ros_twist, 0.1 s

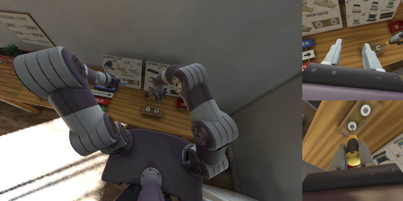R 410 46 224, 1 -2 -100, 63 78 -1, 31. L 411 297 376, 61 -27 -75, -41 -91 -1, 50. Base. Camera 7 15 884, 51 10 -86, 20 -98 0

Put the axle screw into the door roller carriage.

right_twist: {linear: {x: -0.005, y: 0.003, z: 0.000}, angular: {x: 0.01, y: -0.02, z: -2.05}}
right_gripper: {position: 0.021}
left_twist: {linear: {x: 0.000, y: 0.000, z: 0.000}, angular: {x: 0.00, y: 0.00, z: 0.00}}
left_gripper: {position: 0.050}
cmd_vel: {linear: {x: 0.000, y: 0.000}, angular: {z: 0.00}}
